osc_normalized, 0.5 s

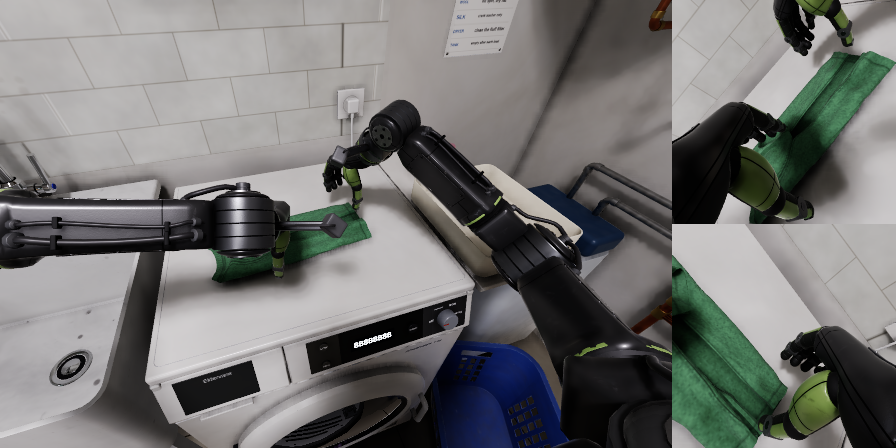R 602 -207 926, 3 -1 -100, 93 37 2, 70, tips 15 5 125, 21 91 126, 4 91 125, -12 90 122, -27 88 109. L 485 -45 926, 16 1 -99, -95 26 -15, 88, tips 15 4 124, 21 -98 127, 4 -99 125, -13 -100 122, -28 -101 104. Base. Head -18 42. Camera 103 -27 1317, 71 -23 -67, -31 -95 0

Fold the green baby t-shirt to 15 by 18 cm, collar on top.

[0.080, -0.017, 0.025, -0.013, -0.027, 0.464, -0.25, 0.000, 0.018, 0.003, 0.000, -0.014, 0.000, 0.000, -0.024, 0.000, 0.000, -0.025, 0.000, 0.002, -0.030, 0.004, 0.016, -0.164, 0.058, 0.077, 0.008, -0.369, -0.61, 0.001, -0.038, 0.004, 0.004, 0.028, 0.004, -0.001, 0.033, 0.000, 0.000, 0.031, 0.000, 0.000, 0.041, 0.016, 0.000, 0.000, 0.000, 0.000, 0.000]
